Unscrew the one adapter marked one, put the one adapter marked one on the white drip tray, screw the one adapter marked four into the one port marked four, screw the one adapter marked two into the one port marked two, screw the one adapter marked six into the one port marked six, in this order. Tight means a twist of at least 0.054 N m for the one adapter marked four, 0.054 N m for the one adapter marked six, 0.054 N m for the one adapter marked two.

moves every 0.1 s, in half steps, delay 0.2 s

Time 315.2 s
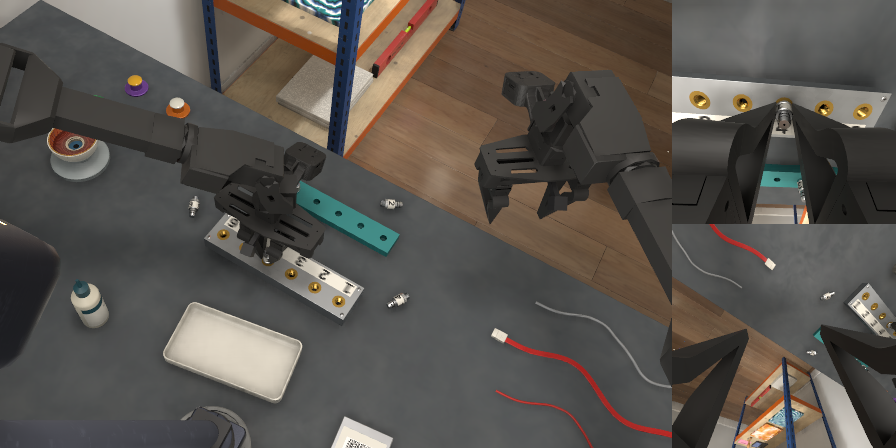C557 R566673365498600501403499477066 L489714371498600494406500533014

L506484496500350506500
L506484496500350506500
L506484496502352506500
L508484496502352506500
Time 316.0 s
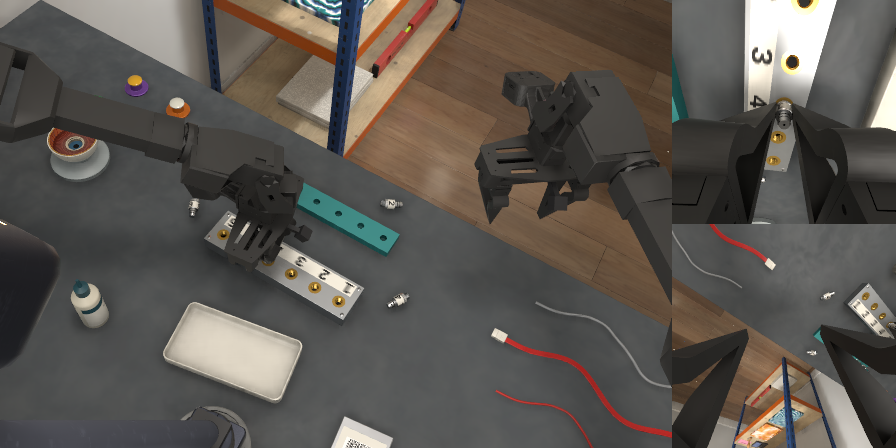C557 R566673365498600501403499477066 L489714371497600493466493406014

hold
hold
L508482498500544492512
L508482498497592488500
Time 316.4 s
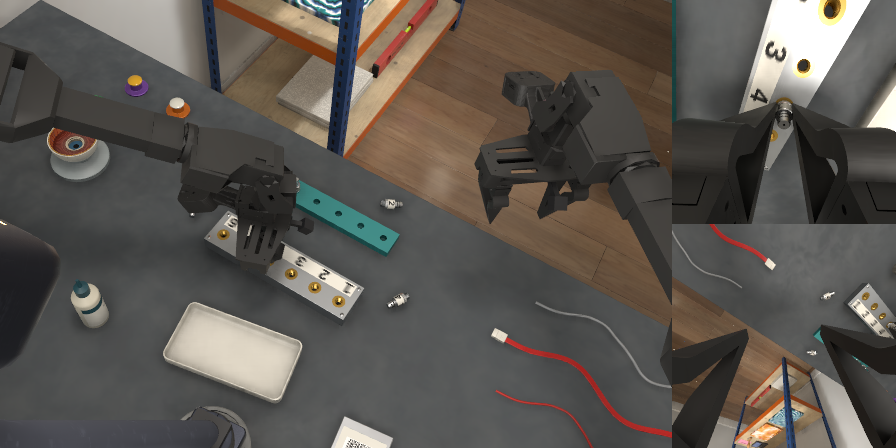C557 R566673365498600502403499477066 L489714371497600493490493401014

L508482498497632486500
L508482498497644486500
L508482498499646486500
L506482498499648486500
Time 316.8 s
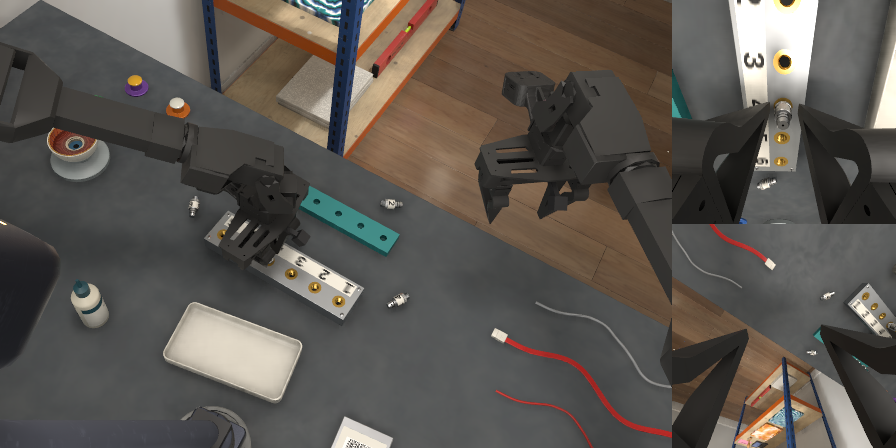C557 R566673365498600502403499477066 L489714371497600493445493417026

L506482500499648486500
L506482500497648486500
L506482500497648486500
L506482500497648486500
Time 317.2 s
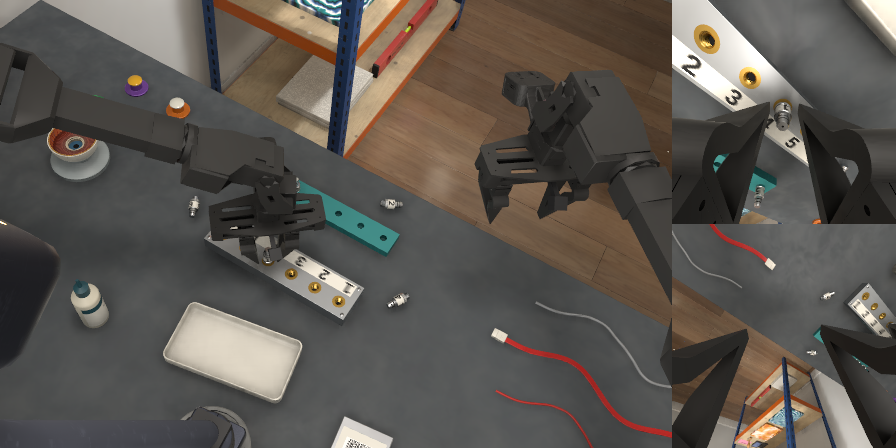C557 R566673365498600502403499477066 L489714371497600494401496485026

L506482500497648486500
L508482500499648486500
L508482500499648486500
L508482500499648486500
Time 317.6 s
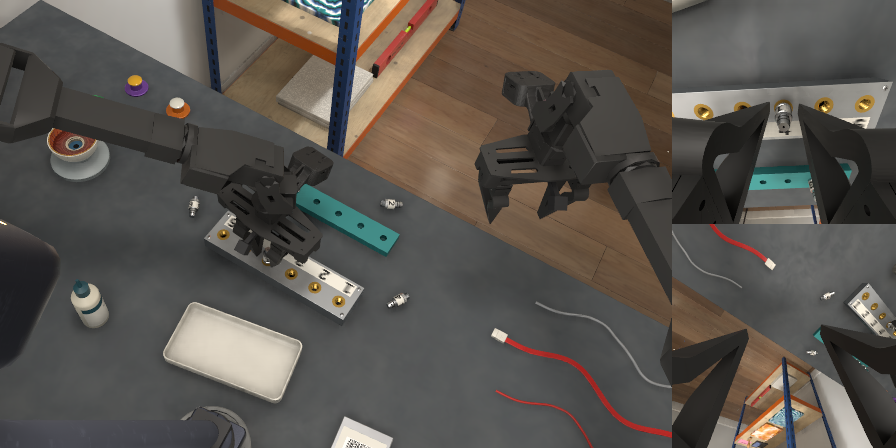C557 R566673365498600502403499477066 L489714371497600493422502563026

L508482500497648486500
L508482500497648486500
L508482498497648486500
L508484498497648486500
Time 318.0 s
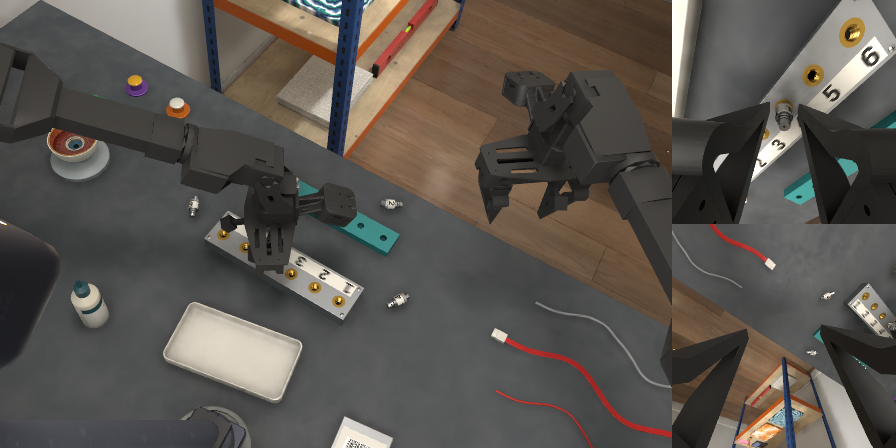C557 R566673365498600502403499477066 L489714371497600494494506600026

L508484498497648484500
L508484498497648484496
L508484498497648484500
L506484500499648486500
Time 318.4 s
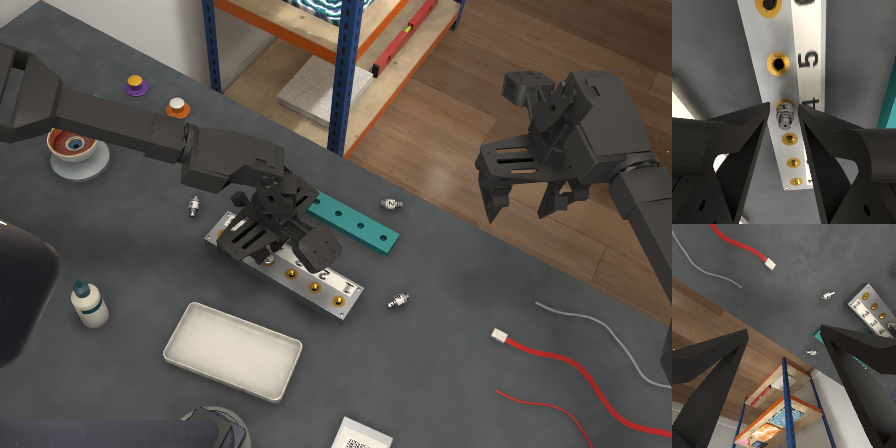C557 R566673365498600502403499477066 L489714371497600494570506571026

L506484500499648486500
L506484500499648486500
L504484500499648486500
L504484500497648486500
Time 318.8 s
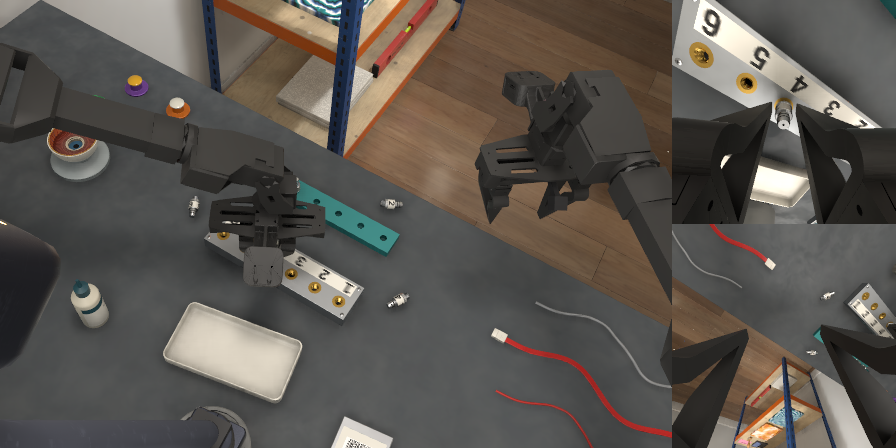C557 R566673365498600502403499477066 L489714371498600493600502497022

L504484500497648486500
L504484500497640486487
L504484500499602488500
L504484500500552492500
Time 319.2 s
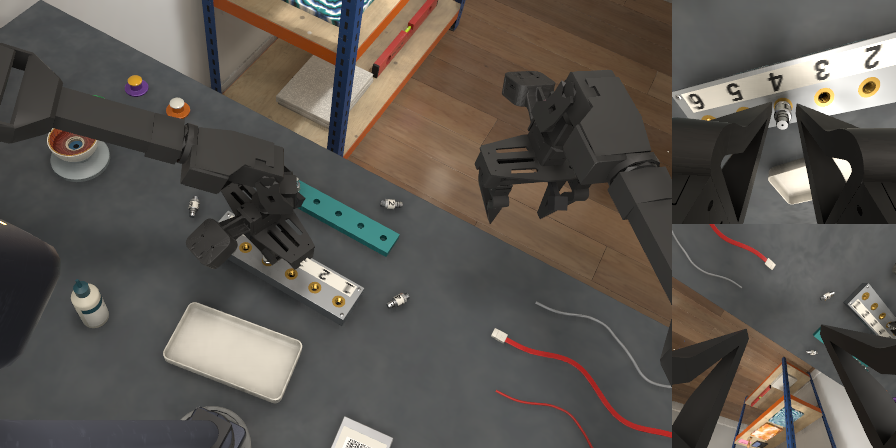C557 R566673365498600502403499477066 L489714371498600493565496424022

L504484498500480496500
L504484498502418500500
L504484498502376504500
L504484498502358504500
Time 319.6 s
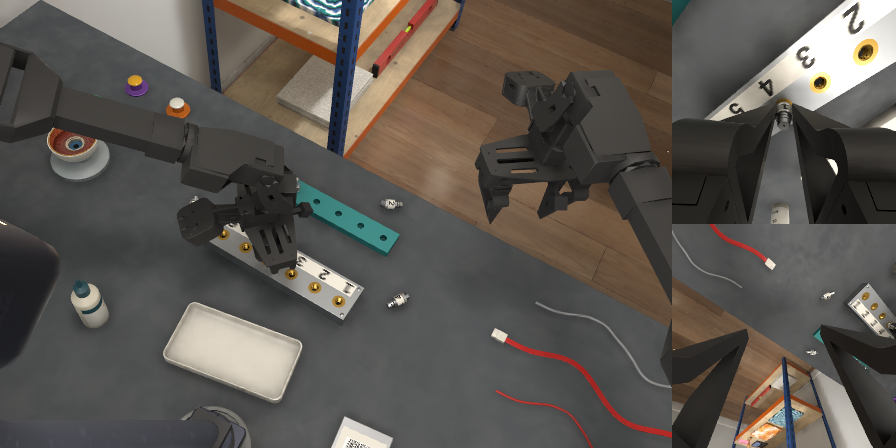C557 R566673365498600502403499477066 L489714371498600493545495411014

L504484496502354504500
L504482496502354506500
L504482496502352506500
L506482496502354506500
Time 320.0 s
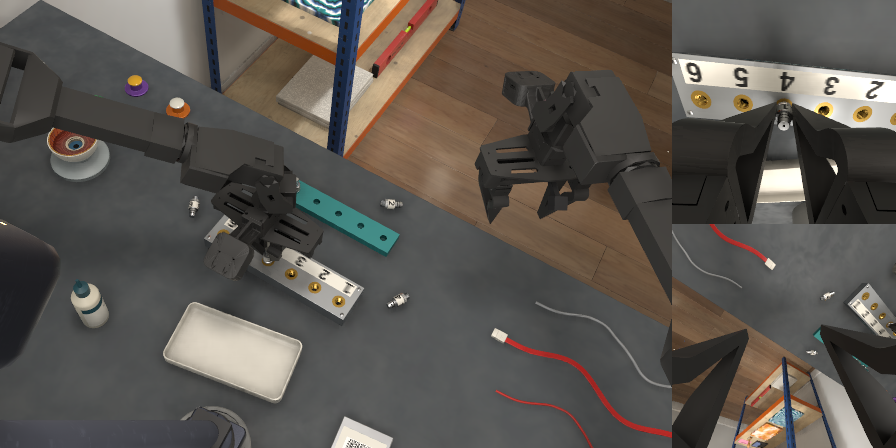C557 R566673365498600502403499477066 L489714371498600493595500468014

L506482496502354506500
L506482496502354506500
L504482496502352506500
L504482496502352506500
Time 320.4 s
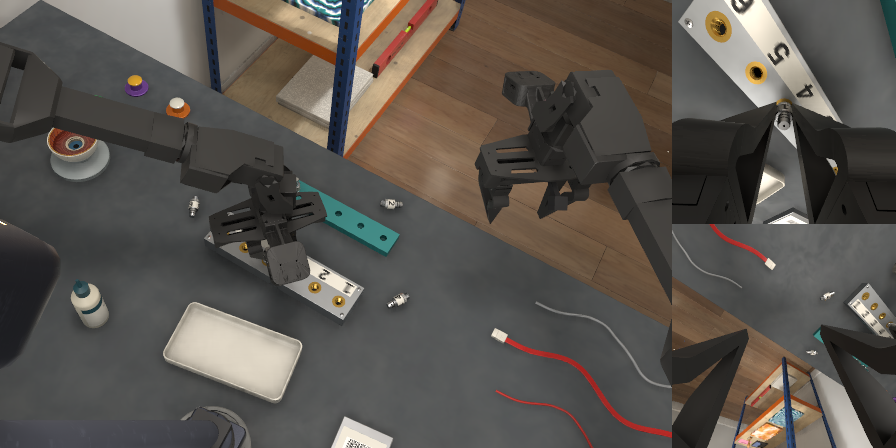C557 R566673365498600502403499477066 L489714371498600493587505549014

L504482496502352506500
L504482496502352506500
L504482496502354506500
L506480496502354506500
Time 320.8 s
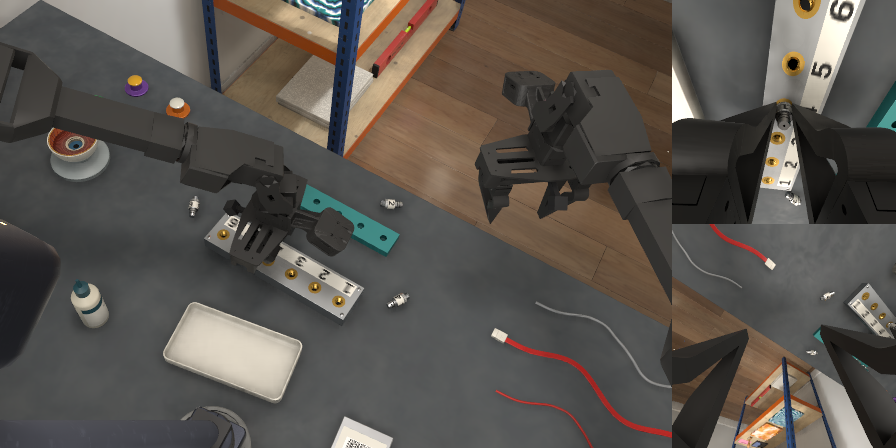C557 R566673365498600502403499477066 L489714371498600493522507597014

L506482496502354506500
L506482494502352506500
L506482496502352506500
L506482496502352506500
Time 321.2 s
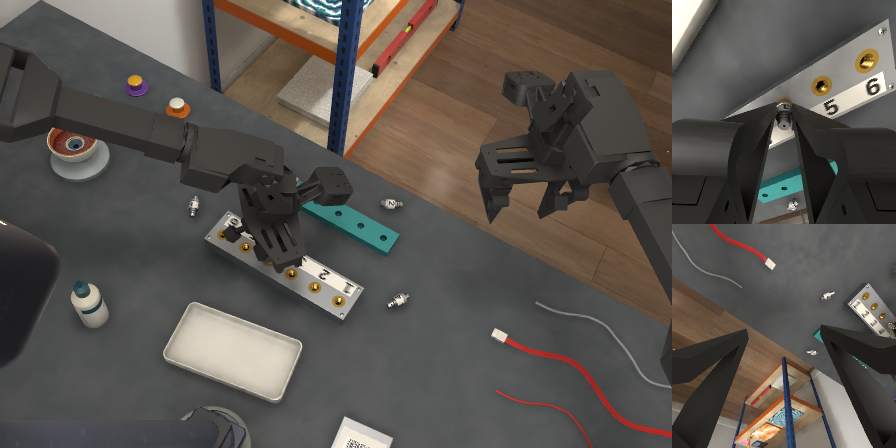C557 R566673365498600502403499477066 L489714371498600493443504582014

L506482496502354506500
L506482496502354506500
L506478496502354506500
L506474496502354506500
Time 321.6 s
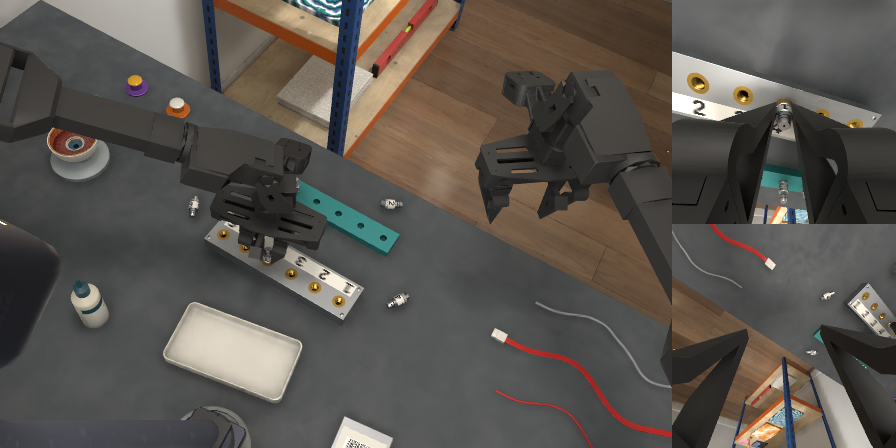C557 R566673365498600502403499477066 L489714371498600494401499513014

L506470496502354506500
L506466496502352506500
L506462496502352506500
L506460496502360504500
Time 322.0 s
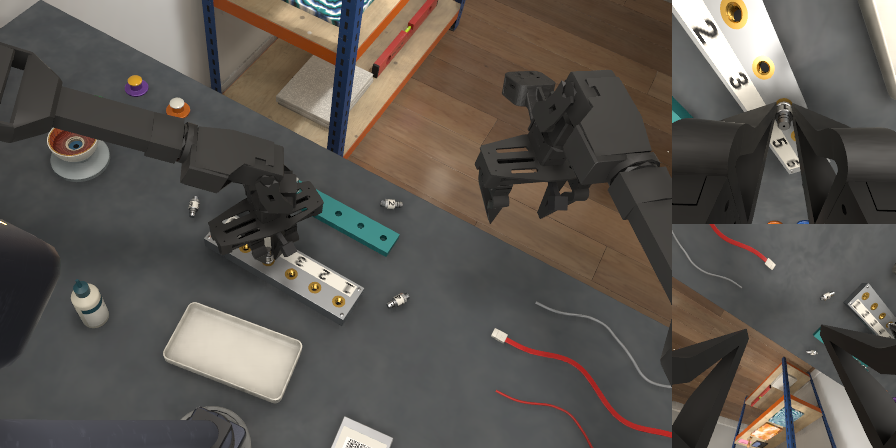C557 R566672365498600502403499477066 L489714371498600493424494435014

L508462496502400500500
L510462497502444496500
L512462497
hold
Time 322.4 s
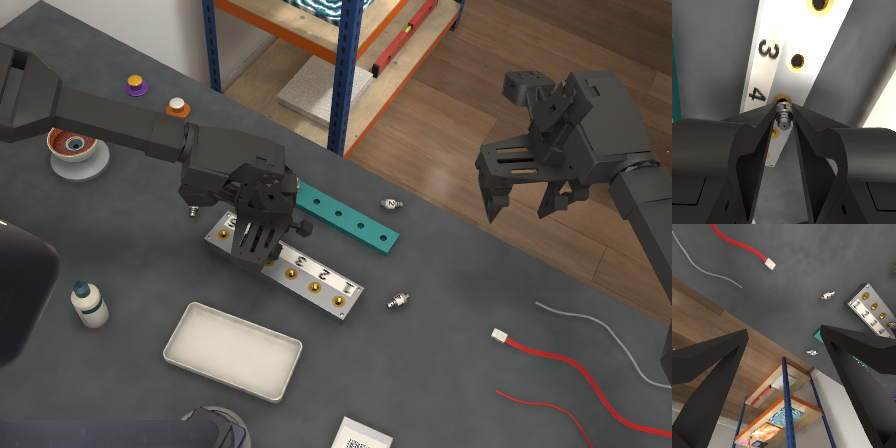C557 R566672365498600502403499477066 L488713371496600493485493401014

hold
L512460497
L512456497499502488500
L512446495
L510436495
L510420495
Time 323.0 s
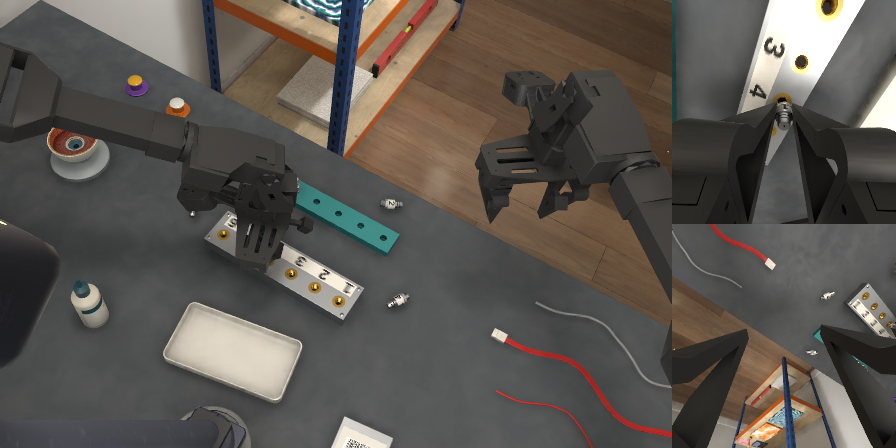C557 R566672365498600502403499477066 L488713371495600493490493401014

L510410493
L510412493501502488500
L510420495
hold
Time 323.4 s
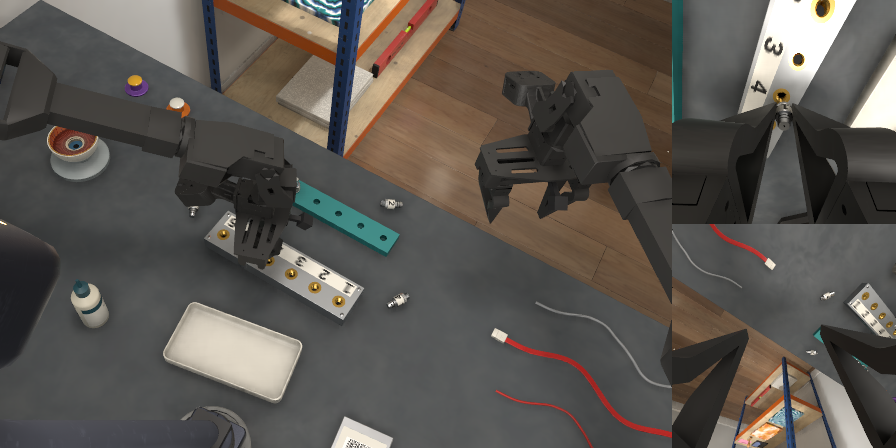C557 R566672365498600502403499477066 L488709371495600493489492401014

L510444499
hold
hold
L504460492499502490500
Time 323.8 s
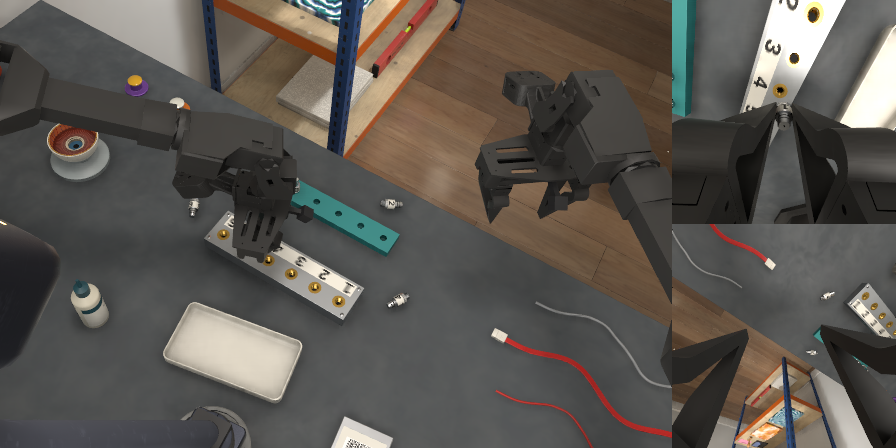C557 R566672365498600502403499477066 L488705370495600493489492401014

L497466482497504490500
L482472461495510490500
L466478440493514490500
L451480419491520489500
L442482403489522489500
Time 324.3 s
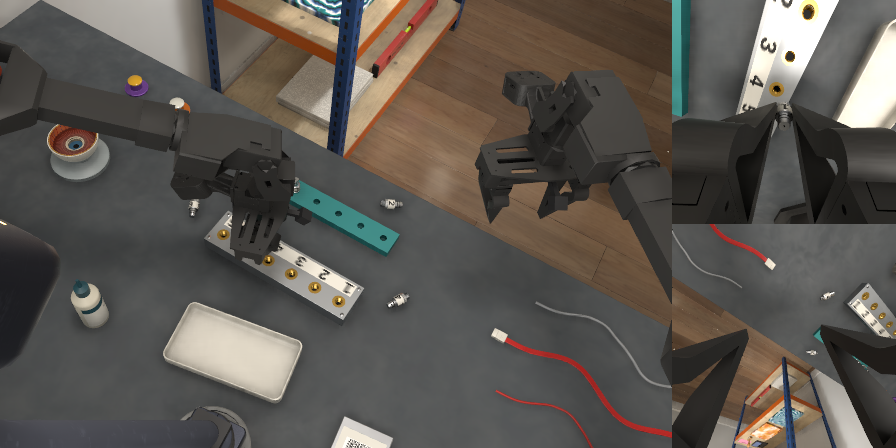C557 R566672365498600502403499477066 L487705368495600492488491401014

L435486392487524489500
L435490388487524491500
L444492401487522491500
L457494418490518493500
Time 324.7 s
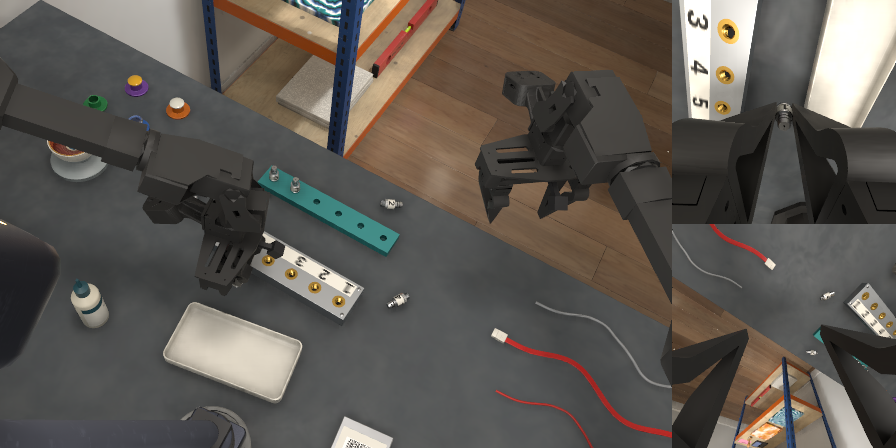C557 R566672365498600502403499477066 L479707358495599488479487403014

L471502444494512494500
L482510465496508498500
L491506481
hold
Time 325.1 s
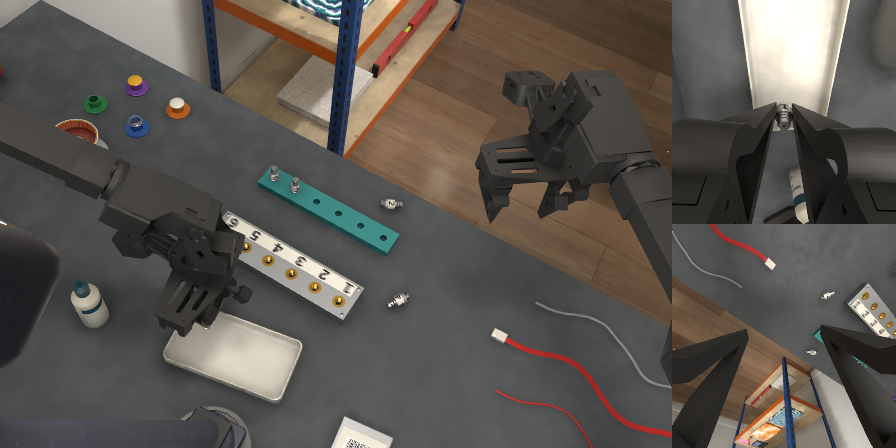C557 R566672365498600502403499477066 L470710344493598483469482407014

hold
hold
L500500496
L502506496
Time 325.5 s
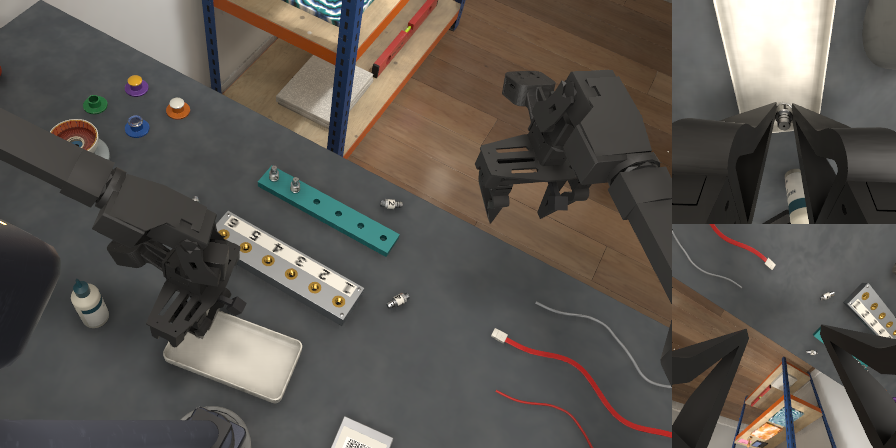C557 R566672365498600502403499477066 L468712341492598482466481408014

L502516496
L502526496
L500528496
L500524496
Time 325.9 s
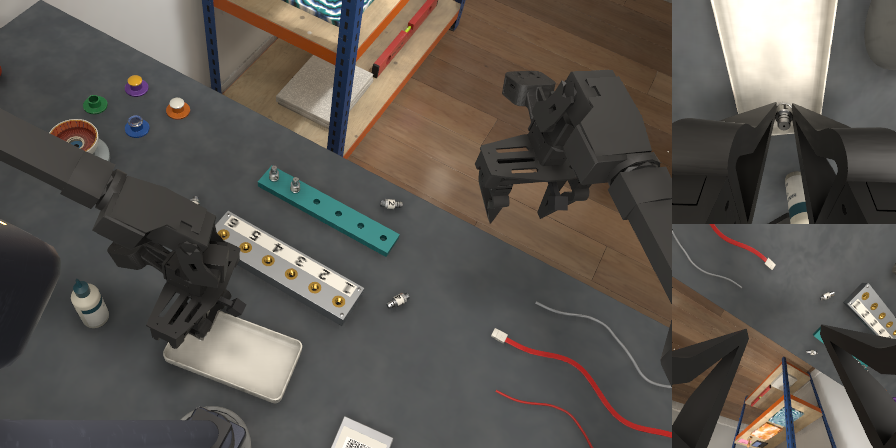C557 R566672365498600502403499477066 L469714341493598482466481408014

L498516498
L500510498500500498510
L500506498
hold
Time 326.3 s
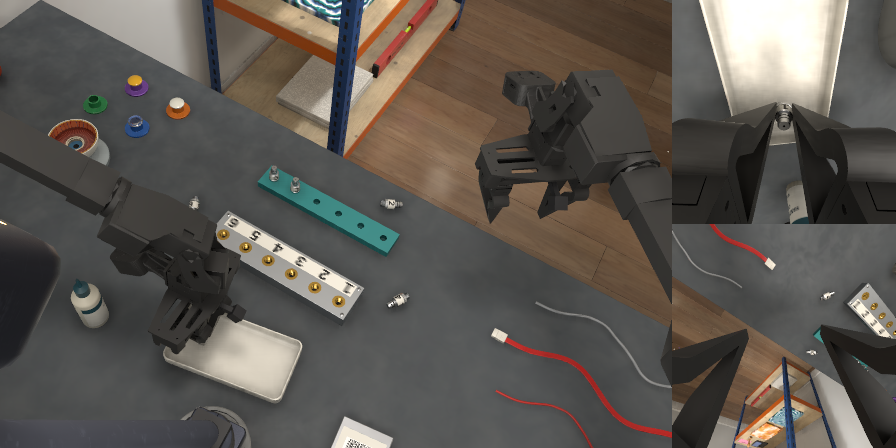C557 R566672365498600502403499477066 L468717341493598482466481408015

hold
hold
hold
L506474498500500496506
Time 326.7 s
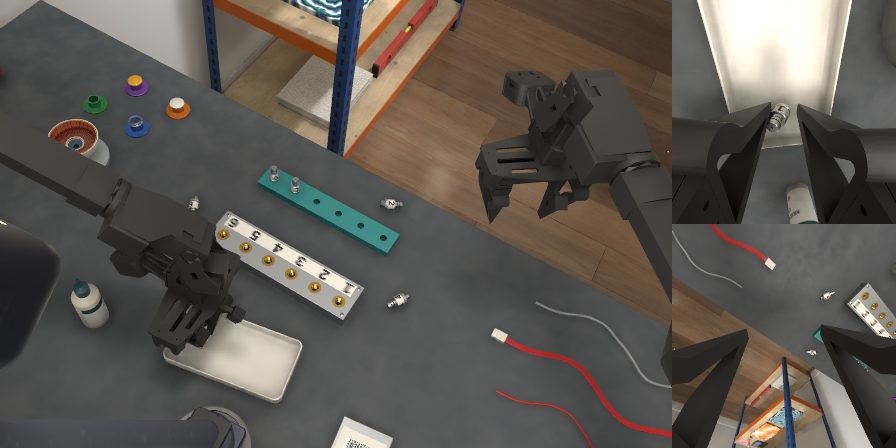C557 R566672365498600502403499477066 L469718341494598482466481408024

L510450497500500492500
L512430497499502490500
L518410499499504486500
L528404502501516480500
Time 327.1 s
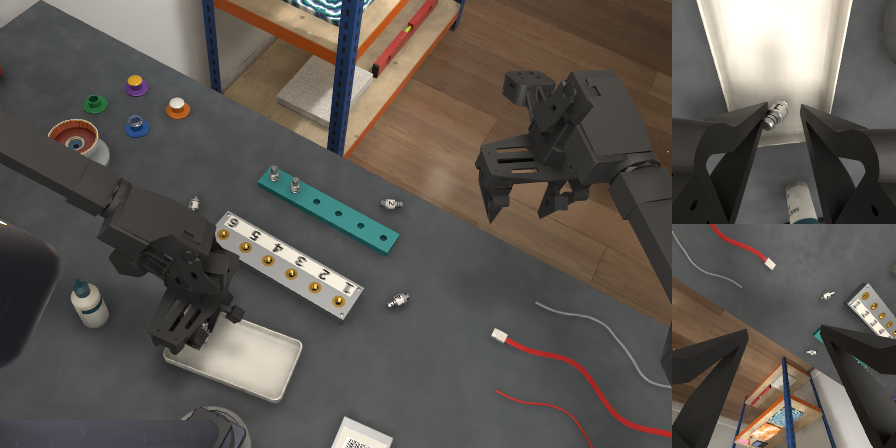C557 R566672365498600502403499477066 L468718341492598483467481408030

L541412508505532476500
L565438516512556469500
L588462523518574465500
L608480525526588460500
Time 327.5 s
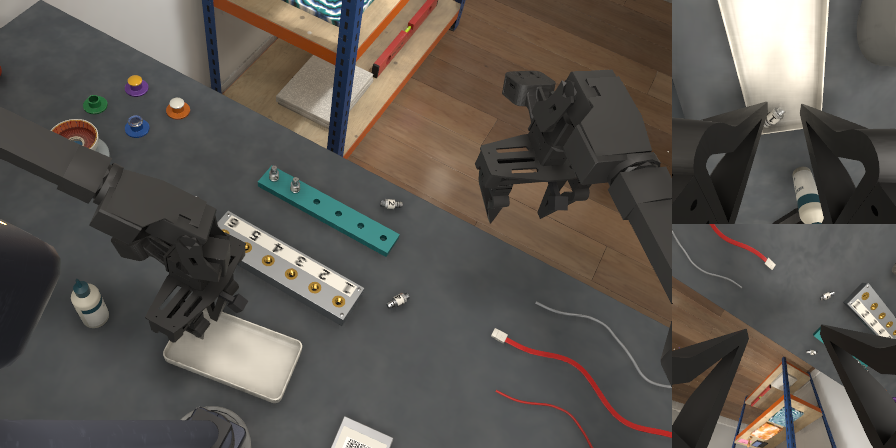C557 R566672365498600502403499477066 L471709342496599485457484411030

L618498525532594460500
L622498529536598462500
L624494530540600463500
L624490534542600465500
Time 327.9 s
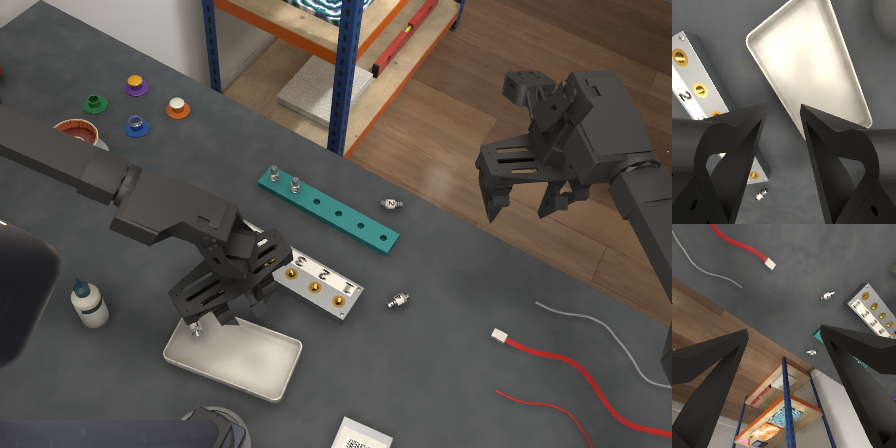C557 R566672365498600502403499477066 L485707346510599496420506440030

L624488534546598467500
L623488539550596471500
L621488541552594473500
L619488545557594474500
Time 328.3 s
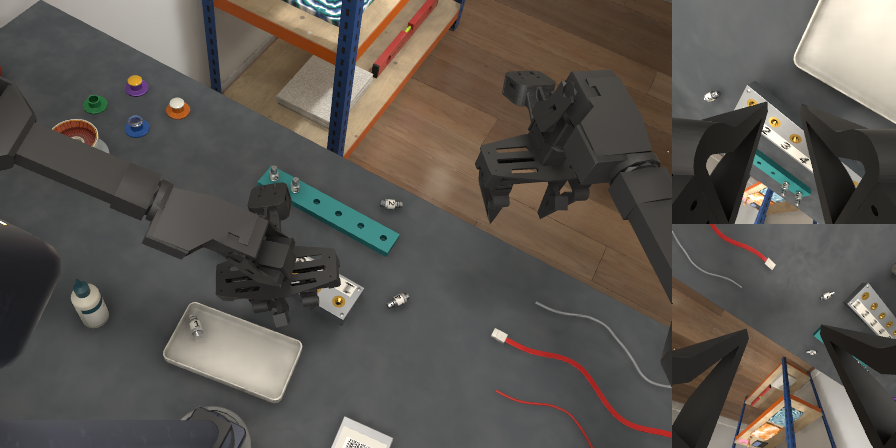C557 R566672365498600502403499477066 L503708351527596508404528495030

L621488545559592476500
L621488545563590478500
L619488541565586480500
L606492534561578484500
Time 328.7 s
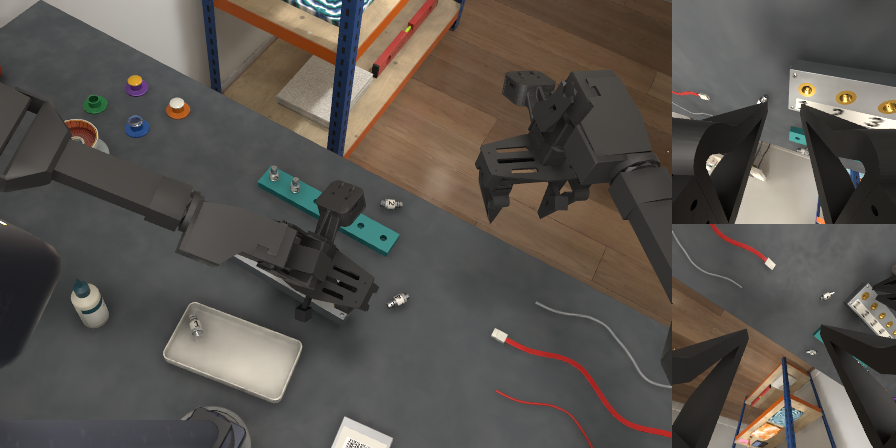C557 R566672365498600502403499477066 L517708356542589516416531545030

L592498528555566487500
L565510520539546490500
L541522516526526492500
L523520511
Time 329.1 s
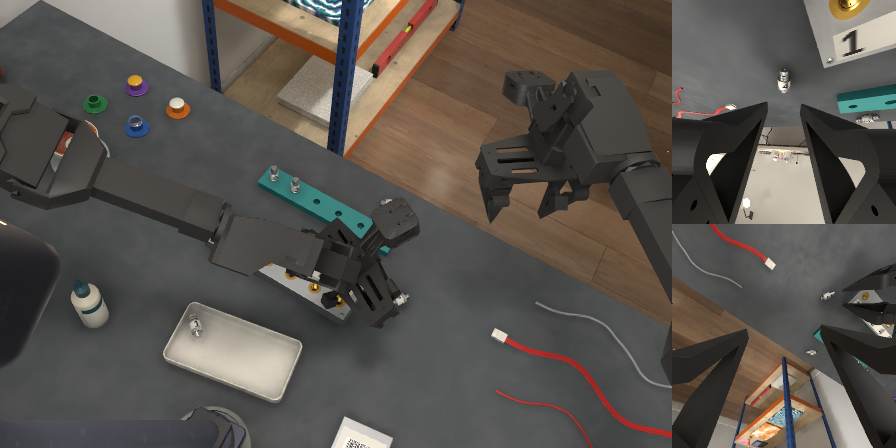C557 R566672365498600502403499477066 L534711362557579522451511586030

L514512507
L510500505
L508492506
hold
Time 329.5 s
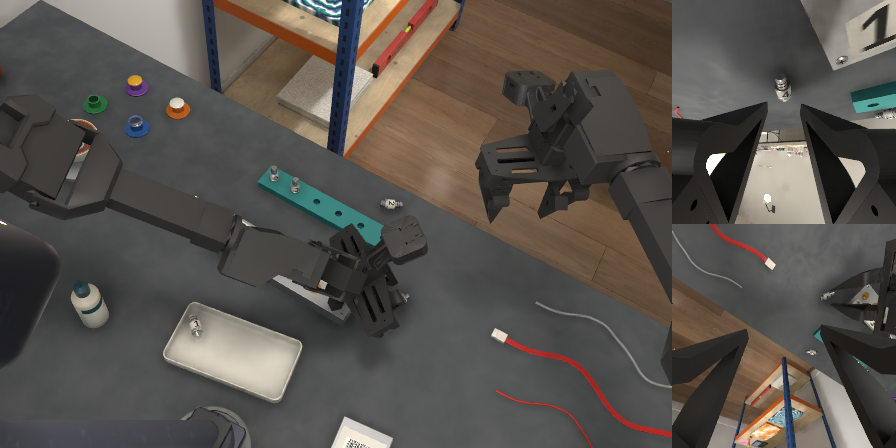C557 R566672365498600502403499477066 L537716363560577524458505591030

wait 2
L506492504500506498500
L506496502500510498500
L510504503498520496500
L512512503498526496500
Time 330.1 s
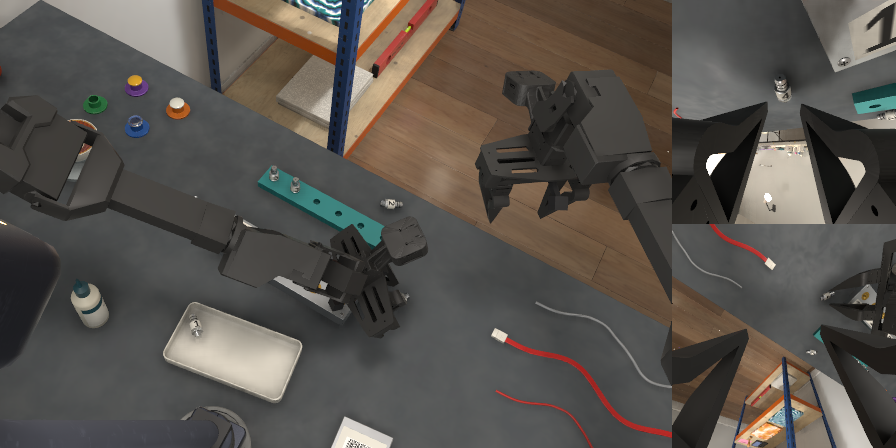C557 R566672365498600502403499477066 L537716363560576524458505591030

L512516503498524494500
L510516505500516496500
L506510504
L504504504500502496500
